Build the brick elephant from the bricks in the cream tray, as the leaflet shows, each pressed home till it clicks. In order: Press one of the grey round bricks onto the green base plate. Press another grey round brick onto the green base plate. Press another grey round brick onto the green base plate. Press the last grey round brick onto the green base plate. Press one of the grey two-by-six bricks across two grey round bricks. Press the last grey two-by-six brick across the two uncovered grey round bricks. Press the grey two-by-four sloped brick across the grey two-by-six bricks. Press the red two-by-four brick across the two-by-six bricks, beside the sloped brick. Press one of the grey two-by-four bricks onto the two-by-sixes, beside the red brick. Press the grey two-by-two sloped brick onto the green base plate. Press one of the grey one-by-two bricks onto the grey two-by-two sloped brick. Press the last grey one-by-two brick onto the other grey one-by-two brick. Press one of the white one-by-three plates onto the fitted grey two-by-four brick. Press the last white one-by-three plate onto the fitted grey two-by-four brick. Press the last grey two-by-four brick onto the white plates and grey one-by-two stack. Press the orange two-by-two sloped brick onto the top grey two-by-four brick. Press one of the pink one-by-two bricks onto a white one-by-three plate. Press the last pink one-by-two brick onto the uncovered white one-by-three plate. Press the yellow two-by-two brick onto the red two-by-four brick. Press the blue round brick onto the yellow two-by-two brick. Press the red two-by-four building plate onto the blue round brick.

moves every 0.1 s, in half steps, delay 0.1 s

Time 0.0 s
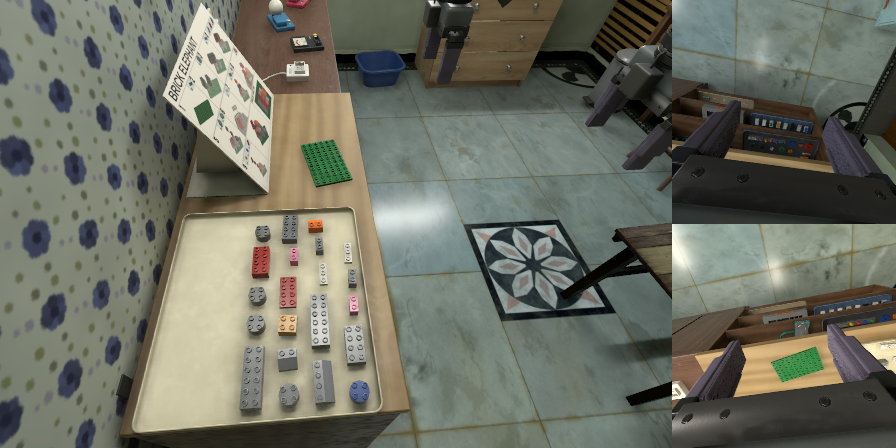C553 R560592424500600500507500400094e635537475 L616586356500600500507500400094e704536379

hold
B500501498
B499504492
B499509483
B498513474
B498517466
B498521459
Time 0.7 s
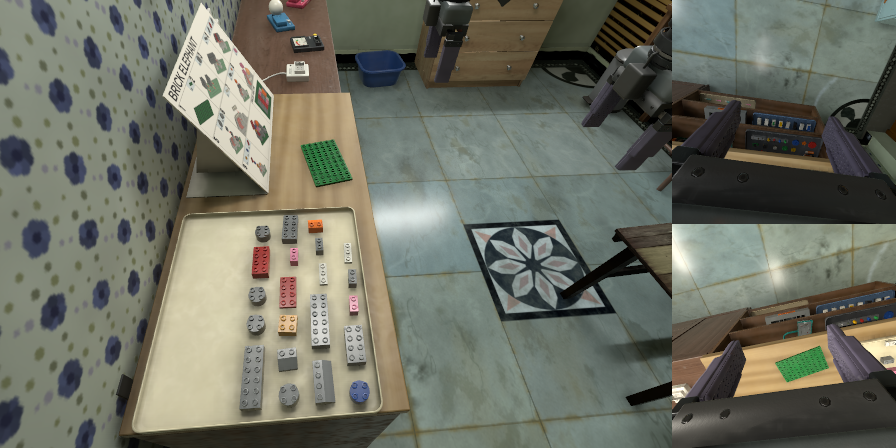C553 R561592426500600500501500400094e639537473 L612586355500600500501500400094e700536372

B497524452
B497527445
B497531438
B497534433
B497536429
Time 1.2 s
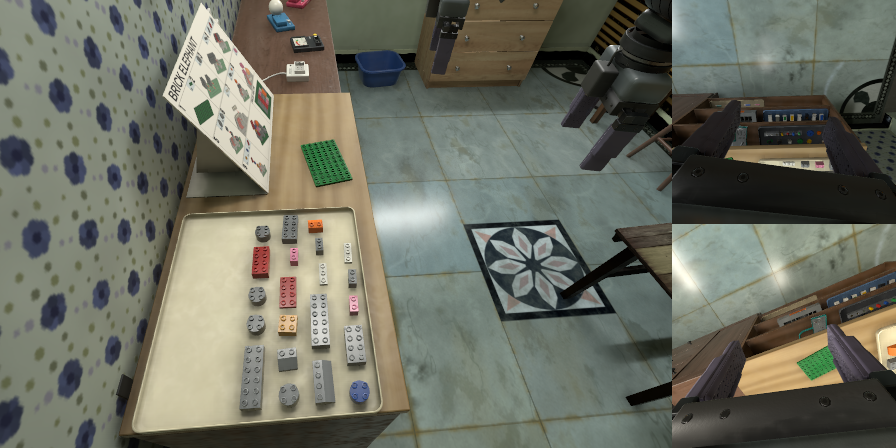C553 R563592435500600500483500401094e648537467 L601586355500600500483500401094e692536357

B497537426
B497538423
B497540420
B496541419
B496541419
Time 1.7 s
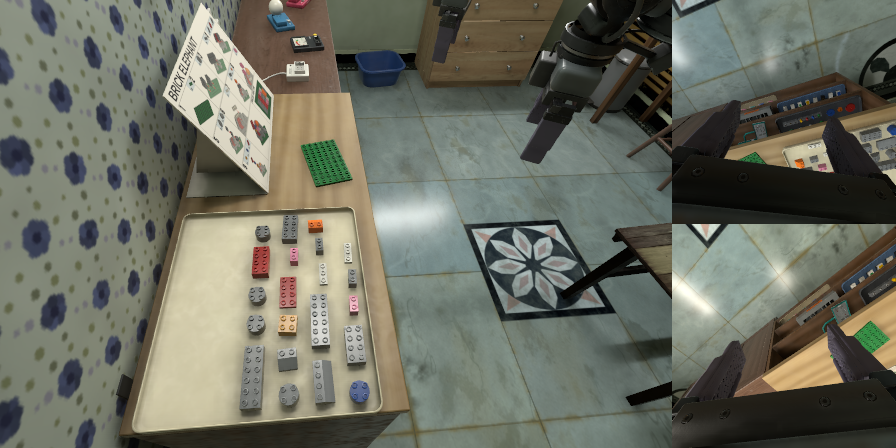C553 R570592446500600500456500410094e660537453 L584586359500600500456500410094e671536335

B497540420
B497539421
B497538424
B497537426
B497535431
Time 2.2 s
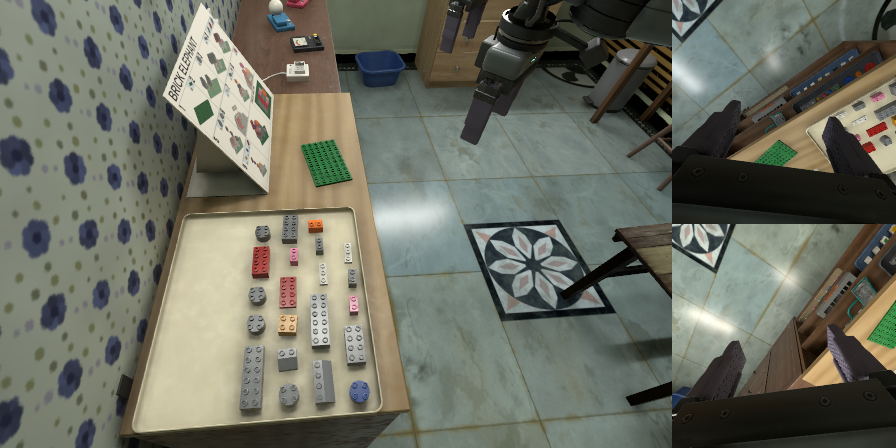C553 R580592455500600500431500428094e668537434 L567586368500600500431500428094e643536319

B497532436
B497529442
B497526448
B498522455
B498519462
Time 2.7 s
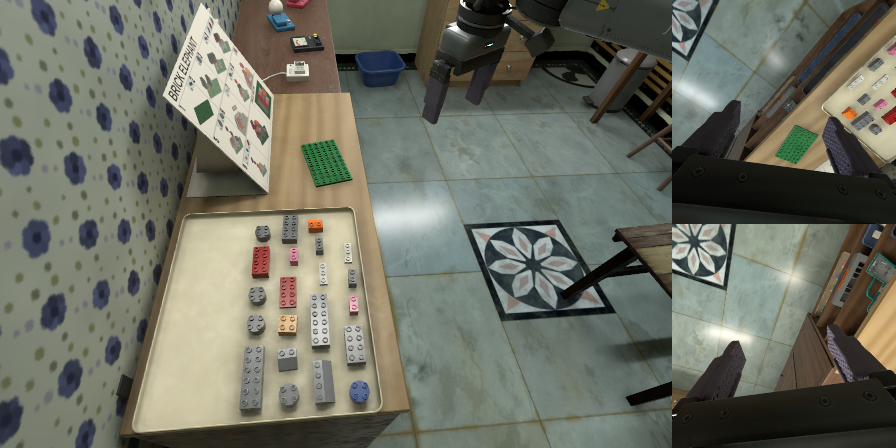C553 R590592460500600500416500446094e670537419 L556586379500600500416500446094e618536313

B498515470
B498511478
B499506486
hold
hold
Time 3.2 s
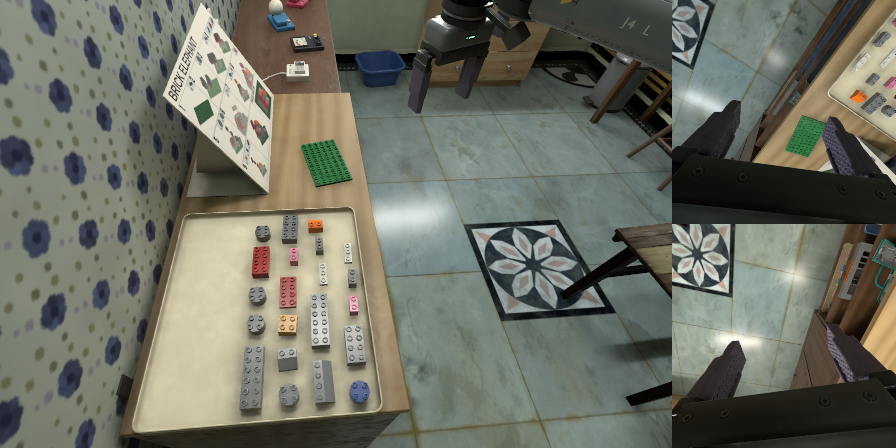C553 R594592461500600500410500456094e670537412 L552586384500600500410500456094e607536312

hold
hold
hold
E507500
E529499
E561499
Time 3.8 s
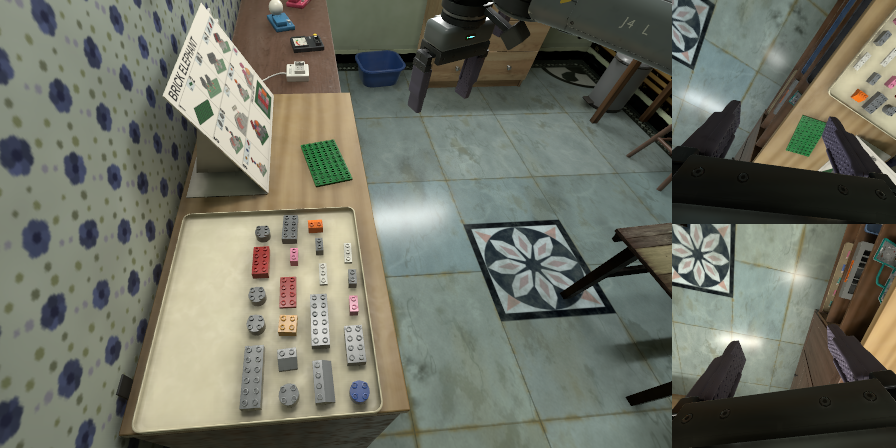C553 R594592462500600500410500456094e670537413 L553586384500600500410500456094e607536312

E595498
E621498
E637498
E639498
E628498
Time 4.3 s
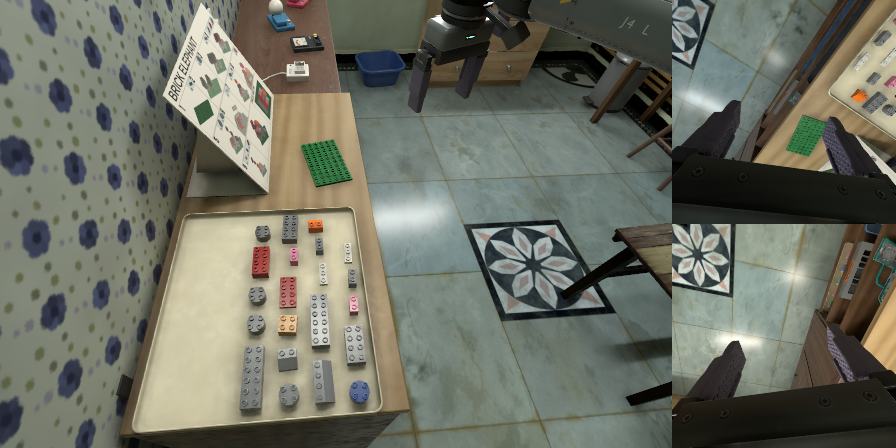C553 R594592462500600500410500456094e670537412 L553586384500600500410500456094e607536312

E603498
E569499
hold
hold
hold
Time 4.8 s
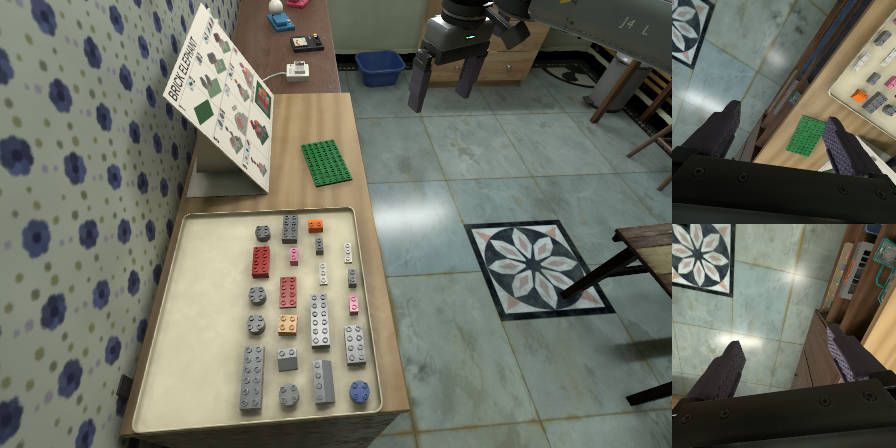C553 R594592462500600500410500456094e670537412 L553586384500600500410500456094e607536312

hold
hold
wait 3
Le485500491
Le477500486
L498500496500498500460
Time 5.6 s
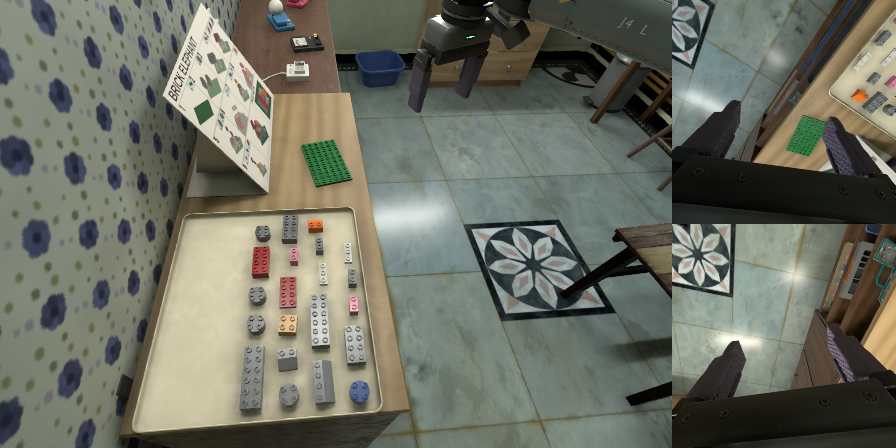C553 R594592462500600500410500456094e670537412 L553586384500600500410500456094e605536311

L495502492500496500460
L484506479500488500460e508498497
L465514454500474500500e520496501
L447518434500462500467e535496516
L438522418500454500500e543500535
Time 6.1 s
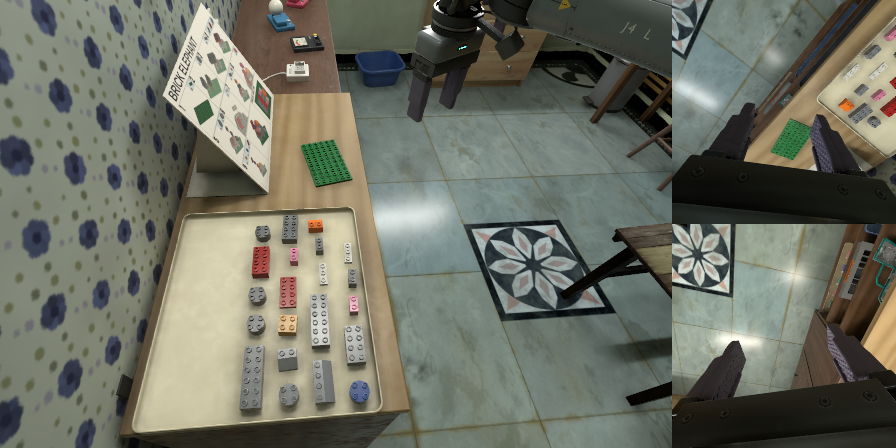C553 R594592462500600500410500456094e670537412 L547588377500600500418500443057e607536311

L431526411500448500500e529506544
L429526405498446500500e503512542
L427526405498448502500e481516539
L427526405498448502500e467518542
L429526407498446502500e457520547
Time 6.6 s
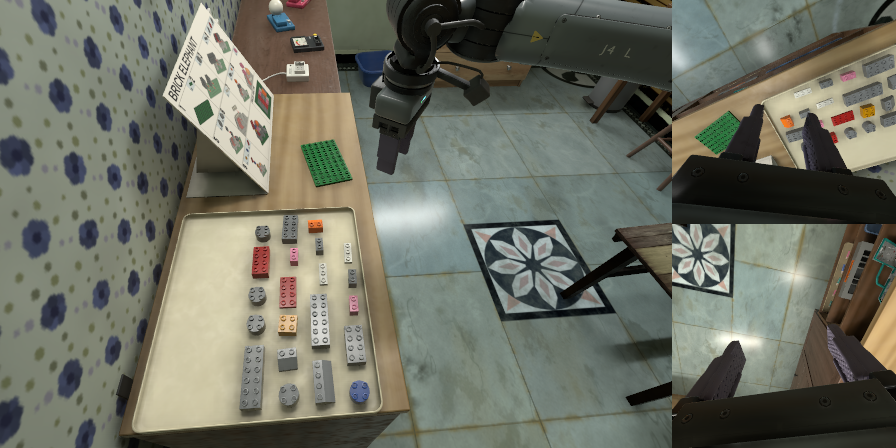C553 R594592462500600500410500456094e670537412 L528595352500600500453501412045e612538323

L427526405498446500500
L431524409500448500500
L436520418500454502500
L451518435498464500500
L469510458498476500500
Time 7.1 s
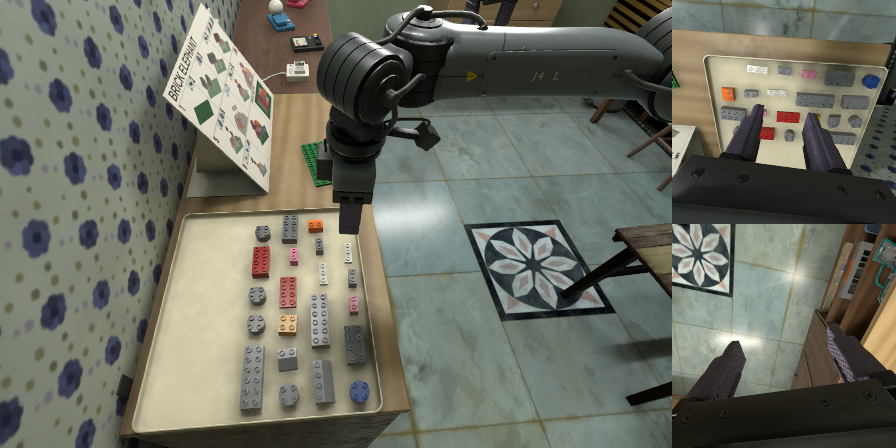C553 R594592462500600500410500456094e670537412 L511601329500600501498501400045e598543336

L484504479498488502500
L494502494
hold
hold
hold
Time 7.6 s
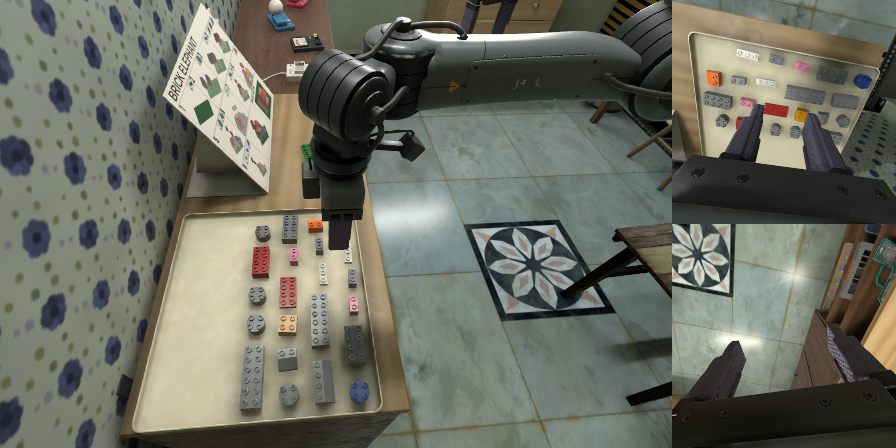C553 R594592462500600500410500456094e670537412 L508602324500600500506500400045e592543337

R500502500 L500502500
R500510500e500510500 L500510500e502510500
R500524500e500526500 L502524502e502526500
R500538500e500538500 L502538500e502538500
R500548500e500542500 L500548500e498542504
R500552500e500542498 L500552500e497542510
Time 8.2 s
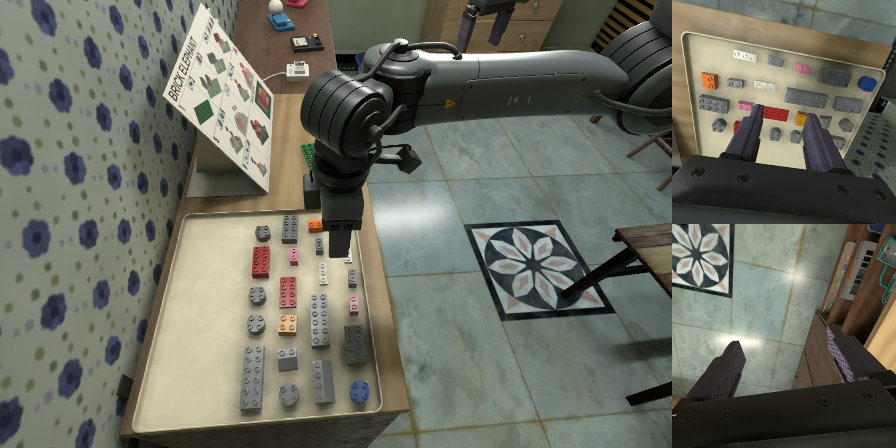C553 R594600462500600500410500456094e670544412 L508610324500600500506500400045e593551338

R500546500e500540498 L500546500e500540506
R500540500e500540500 L500540500e502540500
R500538498e500540500 L500538498e500540496
R500538500e500540500 L500538500e500540498
R500540500e500540500 L500542500e500540500
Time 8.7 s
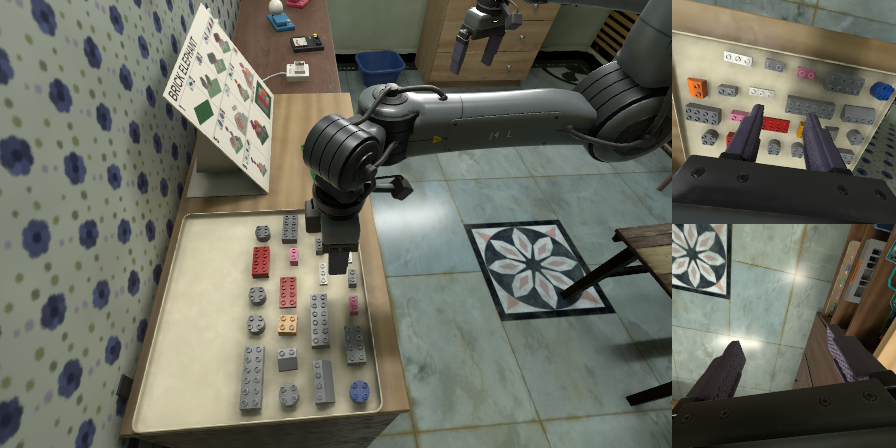C553 R594611461500600500410500456094e670553412 L508621324500600500506500400045e592559338

R500542502e500540500 L500542500e500540500
R500540500e500540500 L500538500e500540498
R500538500e500540500 L500536500e502540496
R500534500e500542500 L500534500e502540494
R500524500e502540502 L500526500e503538488
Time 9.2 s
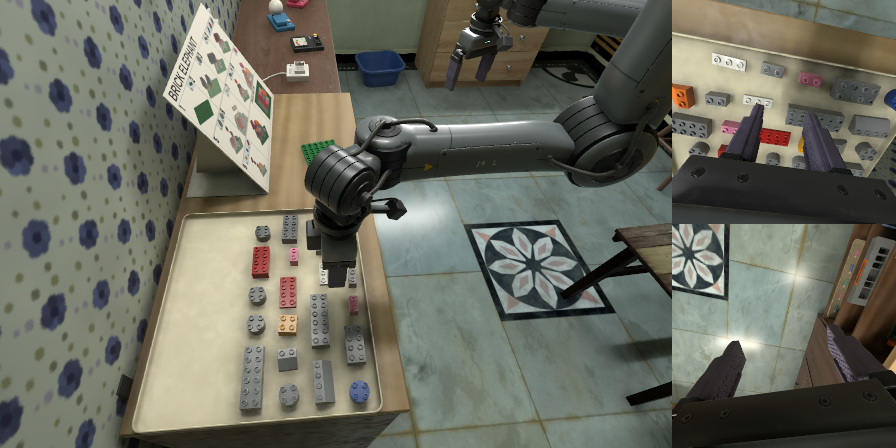C553 R594622462500600500410500456094e670564412 L508632324500600500506500400045e592571338

R500512500 L500514500e501522492
Le500506498
hold
hold
hold
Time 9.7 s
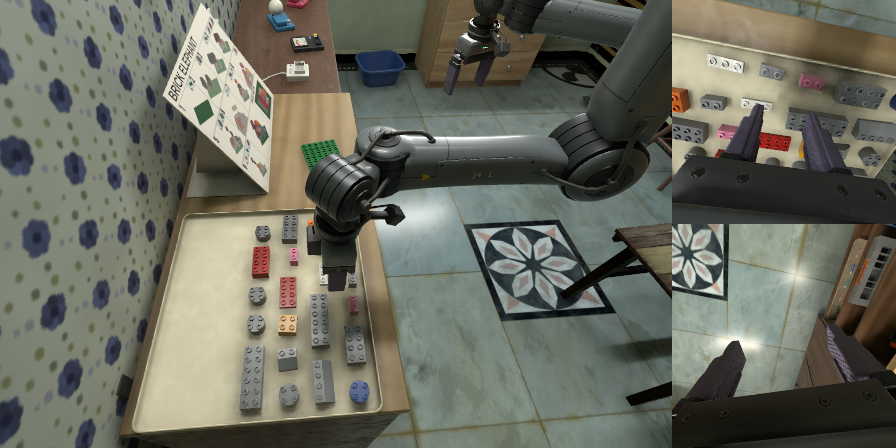C553 R594624462500600500410500456094e670569412 L508634324500600500506500400045e593576337

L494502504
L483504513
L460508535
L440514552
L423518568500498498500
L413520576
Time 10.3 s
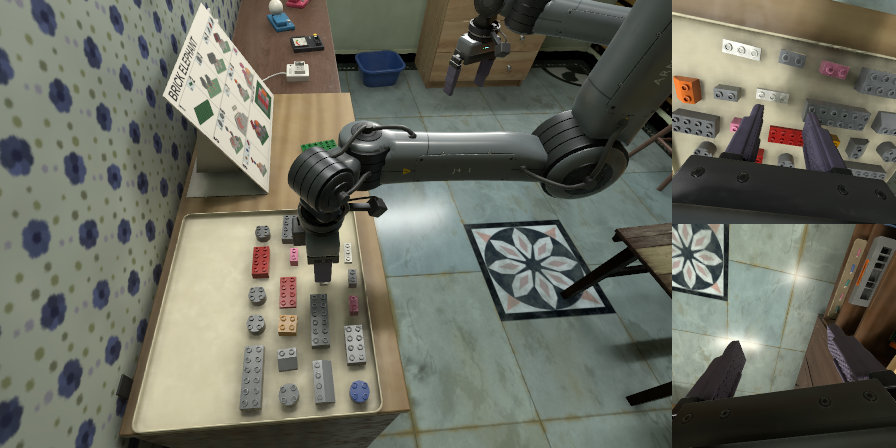C553 R595624462500600500410500456094e670569412 L500637331500600500506500400045e585576338

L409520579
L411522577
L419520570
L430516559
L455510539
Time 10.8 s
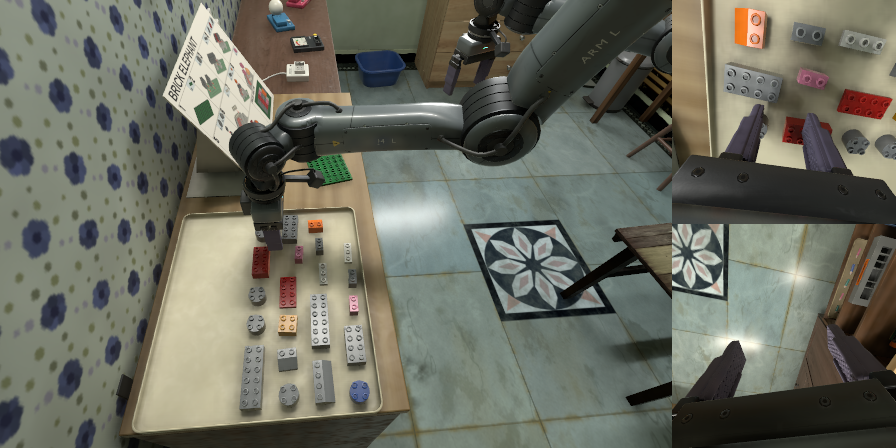C553 R594624462500600500410500456094e671569412 L476642352501600500507500400045e560571351

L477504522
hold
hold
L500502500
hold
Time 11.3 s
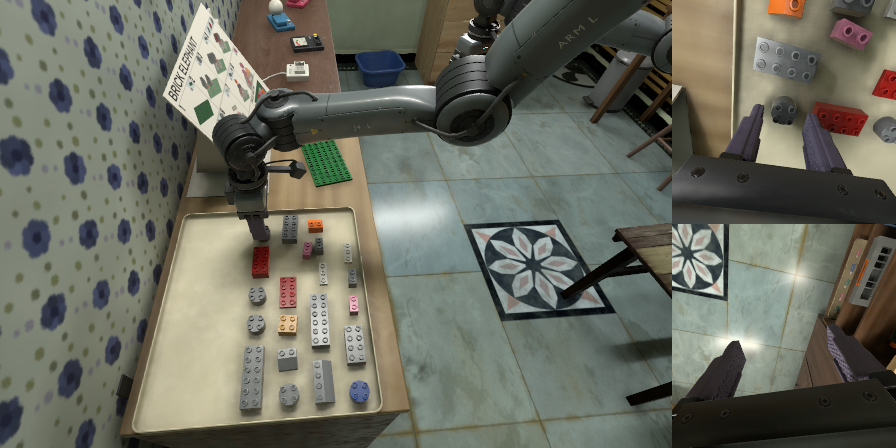C553 R595624462500600500410500456094e670569412 L469644358501600500507500400045e553567355

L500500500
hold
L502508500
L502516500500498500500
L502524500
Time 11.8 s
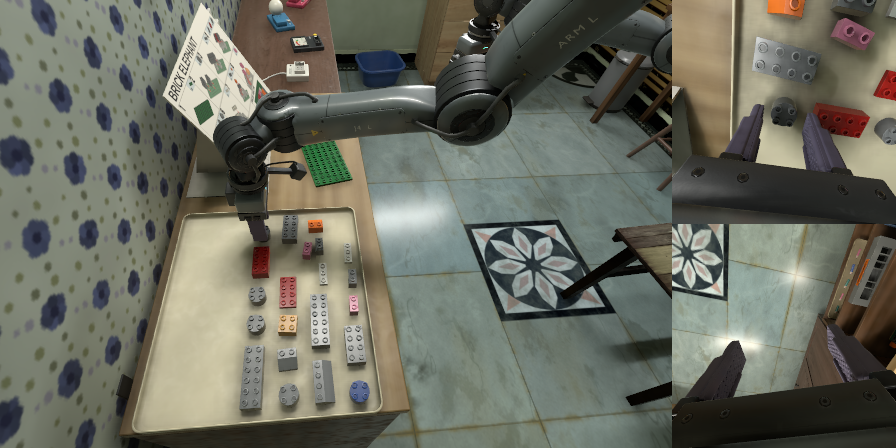C553 R594624462500600500410500456094e670569412 L470645358501600500507500400045e553567355

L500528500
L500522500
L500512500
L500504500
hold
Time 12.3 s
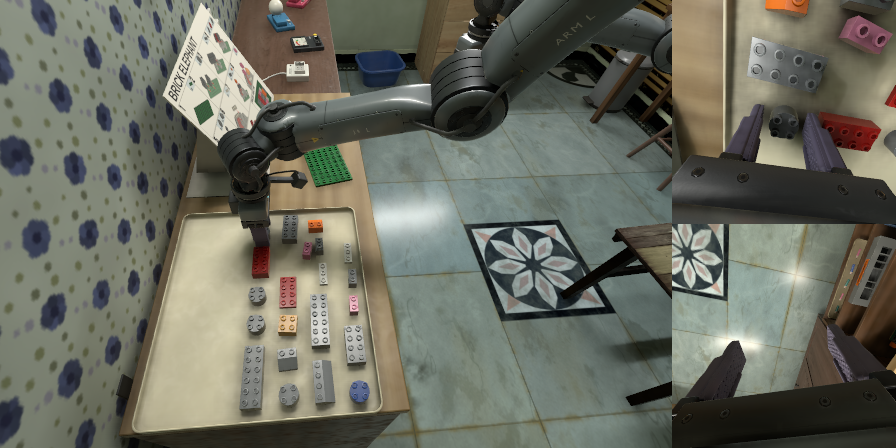C553 R594624462500600500410500456094e670569412 L470650358501600500508500400045e552566356

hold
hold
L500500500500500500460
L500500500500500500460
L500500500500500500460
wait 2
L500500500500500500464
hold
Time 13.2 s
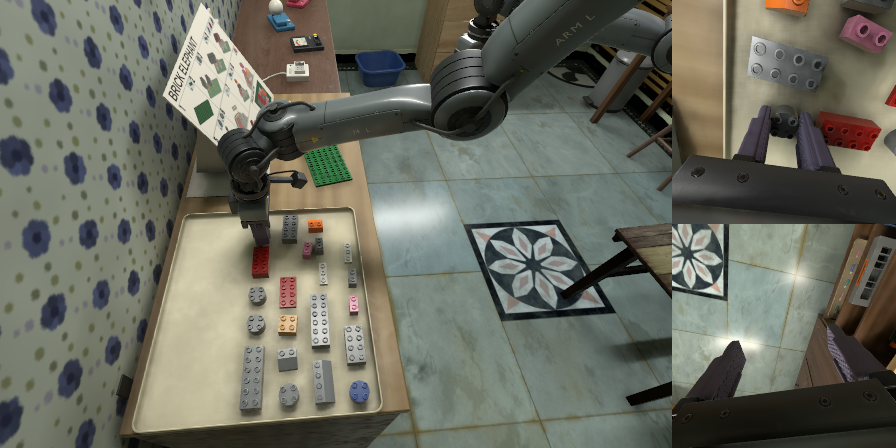C553 R594624462500600500410500456094e670569412 L470650358501600500508500400030e552566356

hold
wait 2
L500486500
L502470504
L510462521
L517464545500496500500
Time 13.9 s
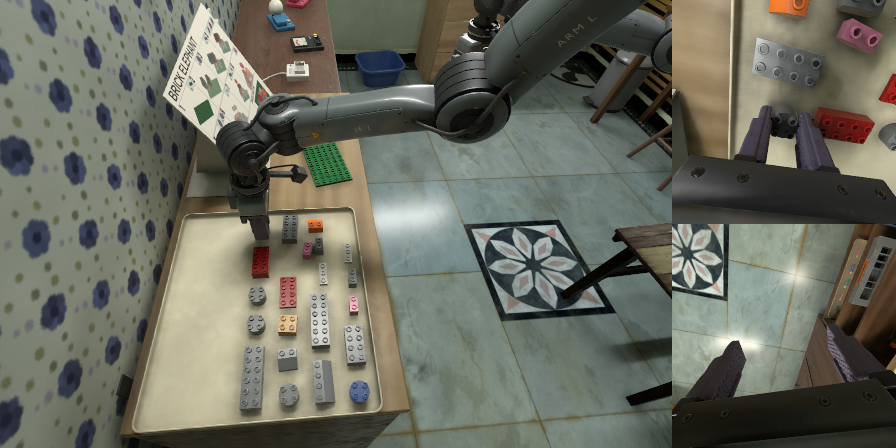C553 R594624462500600500410500456094e670569412 L470646358500600500508500400030e553567356

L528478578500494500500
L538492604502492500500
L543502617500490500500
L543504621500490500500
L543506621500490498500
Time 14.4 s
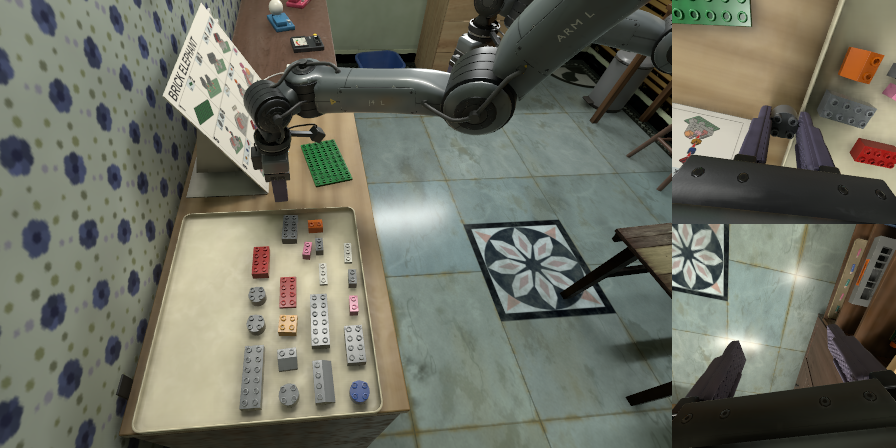C553 R595624462500600500410500456094e670569413 L479642384500600500515500401030e559568362

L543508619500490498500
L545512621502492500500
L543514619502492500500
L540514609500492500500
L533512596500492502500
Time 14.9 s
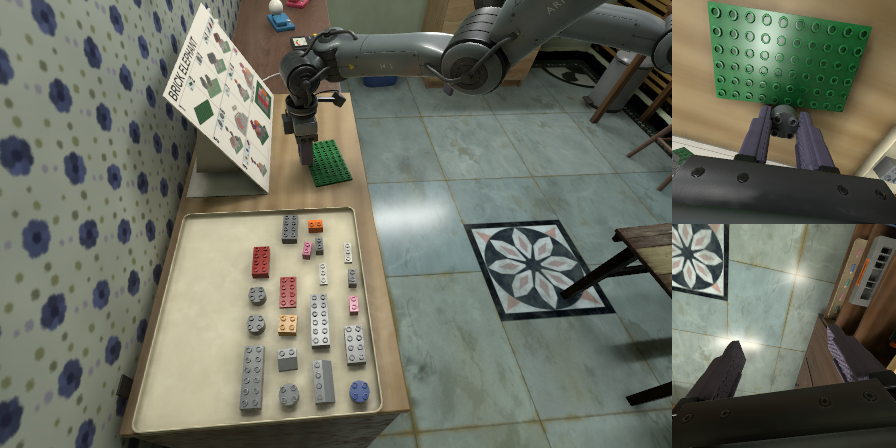C553 R595624462500600500410500456094e670569412 L491645416501600500524500403030e561562379

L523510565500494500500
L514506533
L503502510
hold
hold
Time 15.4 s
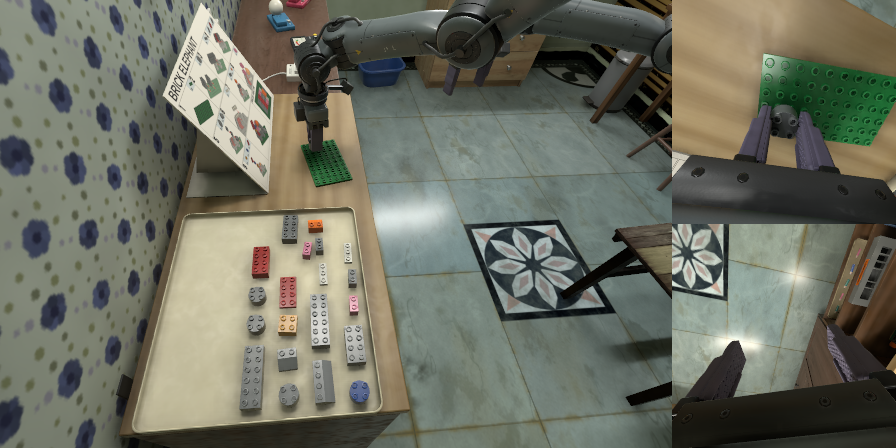C553 R594624462500600500410500456094e670569412 L495647429501600500527500404030e560556388

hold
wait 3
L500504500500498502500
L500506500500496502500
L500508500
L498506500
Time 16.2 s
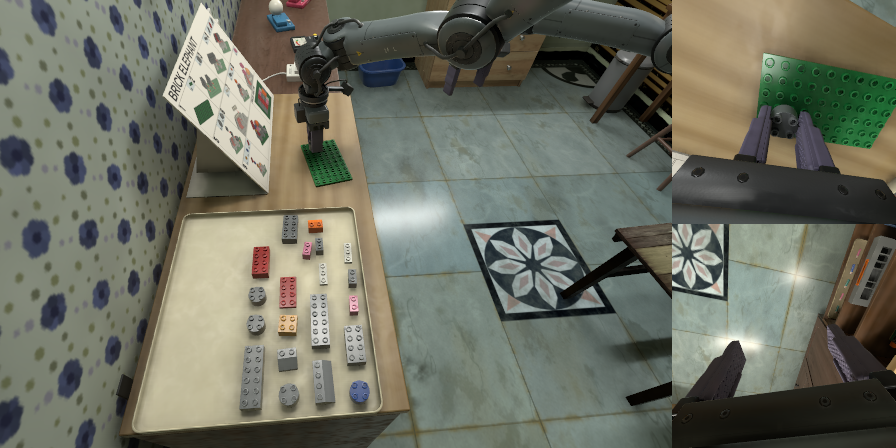C553 R595624462500600500410500456094e670569412 L495648429500600500529500404030e560556388

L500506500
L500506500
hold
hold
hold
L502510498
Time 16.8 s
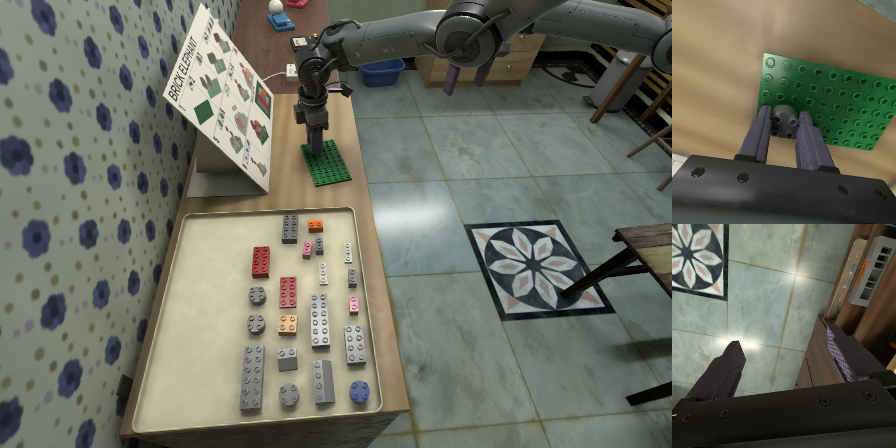C553 R594624462500600500410500456094e670569412 L495649429500600500529500404030e560555388

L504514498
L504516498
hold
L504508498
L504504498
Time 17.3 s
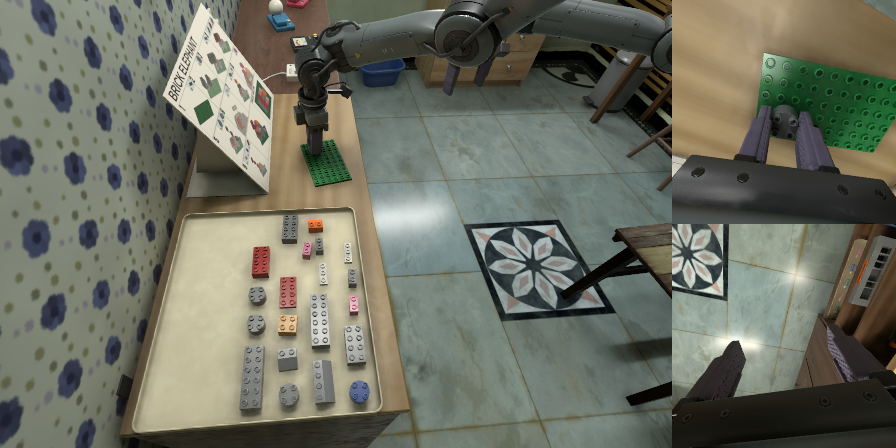C553 R594624462500600500410500456094e670569412 L495650429500600500529500404030e559555388

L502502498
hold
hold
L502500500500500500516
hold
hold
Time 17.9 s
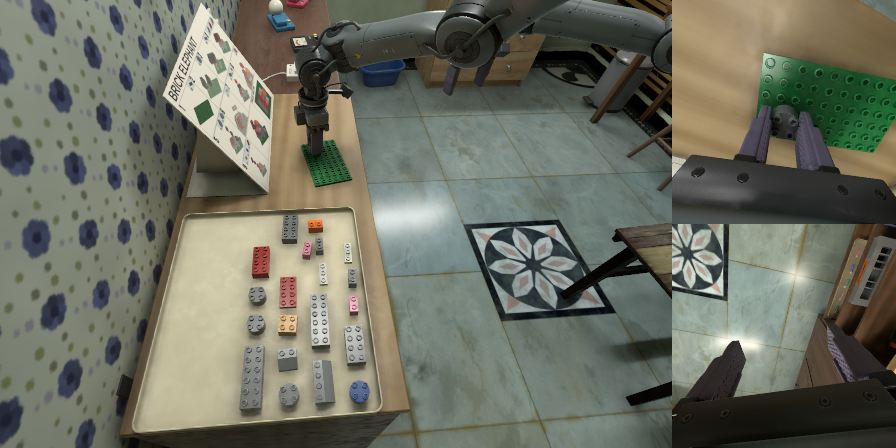C553 R594624462500600500410500456094e670569412 L495650429500600500529500404030e560555388

hold
hold
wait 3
L498484496
L497470490
L494468466500502500500
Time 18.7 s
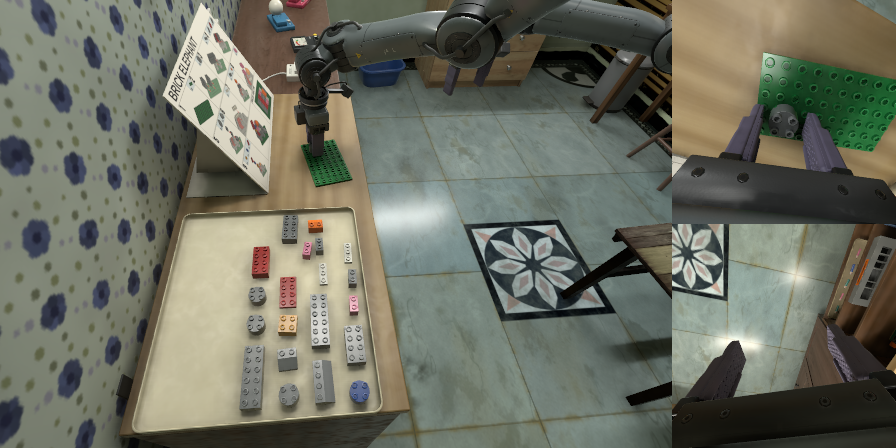C553 R594624462500600500410500456094e670569412 L495648428500600500529500404046e560556388

L487476437500504500500
L479488403500506500500
L473498382500506500500e508534439
L471502372500506498500
L473502372500506498500
